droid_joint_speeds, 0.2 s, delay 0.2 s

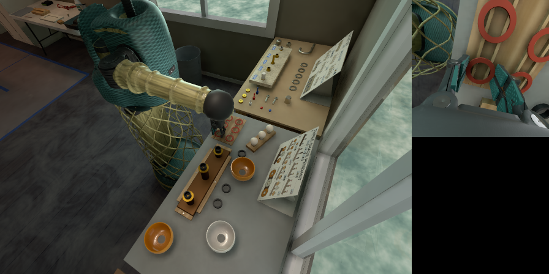R joints 92 7 38 119 -120 -45 37, 435 29 27, 0 0 -100, 100 -6 0, 54. Torso joints 833. Base. Camera 828 -752 1144, -33 51 -80, 90 43 -10

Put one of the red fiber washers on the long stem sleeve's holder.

[0.07, 0.01, 0.01, 0.06, 0.04, 0.00, 0.00, 0.60, 0.001, 0.000, 0.000, 0.00]
